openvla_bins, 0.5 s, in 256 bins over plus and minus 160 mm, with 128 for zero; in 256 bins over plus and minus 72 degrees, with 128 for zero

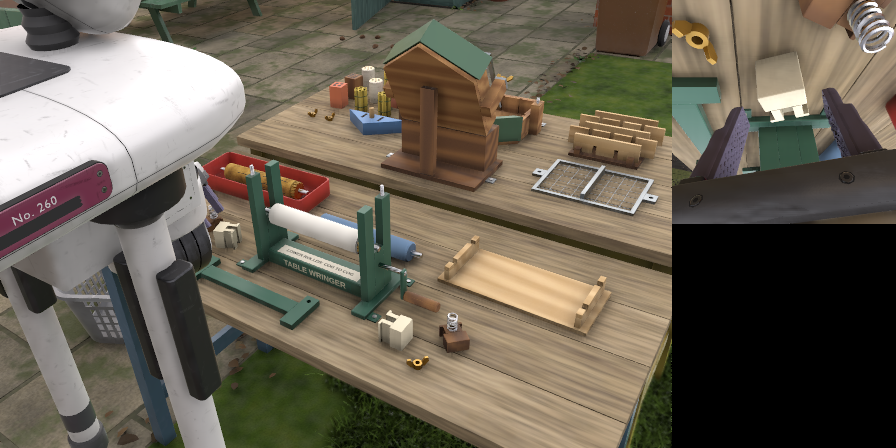R -298 -20 1530, 54 78 33, 28 -53 80, 63. Base. Camera 1636, -6 -84 -53

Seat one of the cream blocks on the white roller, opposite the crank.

138 150 139 128 128 128 147 128 128 128
